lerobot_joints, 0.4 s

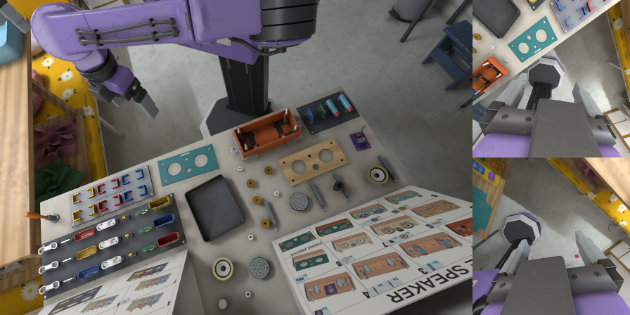R joints 160 -16 -59 110 52 -90 -38, 335 -482 286, 0 0 -100, 0 -100 0, 94. L joints 128 15 75 95 95 101 -138, 423 -19 235, 0 0 -100, 0 -100 0, 94. Torso joints 636. Base. Camera 593 384 685, -29 -24 -93, -41 91 -11
{"right_j1.pos": 160.5, "right_j2.pos": -16.1, "right_j3.pos": -59.1, "right_j4.pos": 109.8, "right_j5.pos": 52.3, "right_j6.pos": -89.5, "right_j7.pos": -37.8, "right_grip.pos": 100, "left_j1.pos": 127.7, "left_j2.pos": 15.0, "left_j3.pos": 74.9, "left_j4.pos": 94.8, "left_j5.pos": 94.5, "left_j6.pos": 101.4, "left_j7.pos": -138.5, "left_grip.pos": 100, "t1.pos": 635.5, "forward.pos": 0.0, "left.pos": 0.0, "turn_left.pos": 0.0}

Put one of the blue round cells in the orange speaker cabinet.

{"right_j1.pos": 160.5, "right_j2.pos": -16.3, "right_j3.pos": -59.0, "right_j4.pos": 109.8, "right_j5.pos": 52.3, "right_j6.pos": -89.5, "right_j7.pos": -37.6, "right_grip.pos": 100, "left_j1.pos": 127.7, "left_j2.pos": 15.1, "left_j3.pos": 74.9, "left_j4.pos": 94.9, "left_j5.pos": 94.5, "left_j6.pos": 101.3, "left_j7.pos": -138.4, "left_grip.pos": 100, "t1.pos": 635.5, "forward.pos": 0.0, "left.pos": 0.0, "turn_left.pos": 12.3}
